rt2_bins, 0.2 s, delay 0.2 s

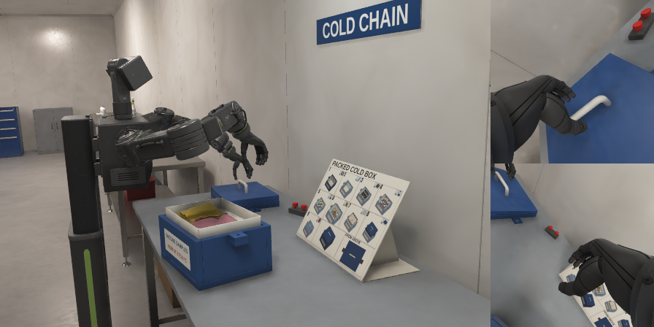R 457 -213 273, 0 0 -100, 93 36 0, 40, tips 12 13 104, 17 65 105, 4 66 105, -10 66 102, -23 68 91. L 567 279 116, 0 0 -100, -100 -1 0, 50, tips 12 -8 105, 18 -70 106, 4 -71 106, -11 -71 102, -23 -73 92. Base. Camera -21 -1698 563, 29 94 -18, 95 -30 -4

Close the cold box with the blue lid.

0 128 128 128 128 128 128 130 128 128 128 128 128 128 128 128 128 128 128 128 128 128 128 128 128 120 128 128 128 96 128 128 128 128 128 128 128 128 128 128 128 128 128 128 128 128 128 128
